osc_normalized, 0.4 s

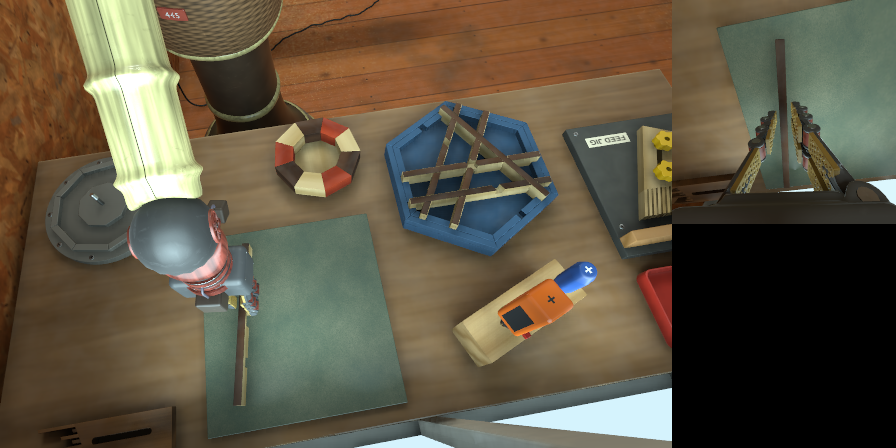R 766 275 54, 0 0 -100, -19 98 0, 22. Camera 898 464 702, -40 -8 -91, -14 99 -2

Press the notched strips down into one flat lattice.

[-0.003, -0.004, -0.017, 0.000, 0.000, 0.000, 1.00]
